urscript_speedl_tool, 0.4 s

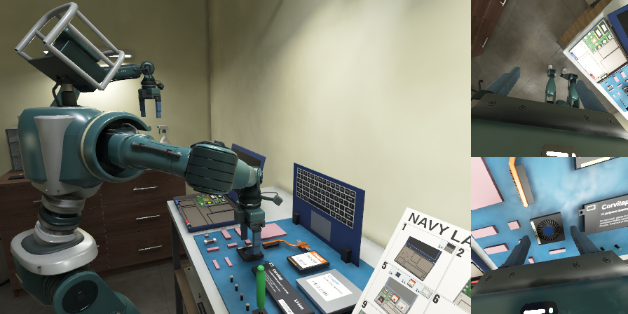R 41 435 764, 0 100 1, 35 0 -94, 80. L -399 84 1313, 0 100 0, 78 0 -62, 110. Base. Camera 490, 0 21 98, 100 1 0

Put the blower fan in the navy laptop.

speedl(in_tool([-0.001, -0.003, 0.025, 0.00, 0.00, 0.00]), a=5) # right
rq_move(70) # right
speedl(in_tool([0.000, 0.000, 0.000, 0.00, 0.00, 0.00]), a=5) # left
rq_move(0) # left
set_base([0.000, 0.000, 0.000])
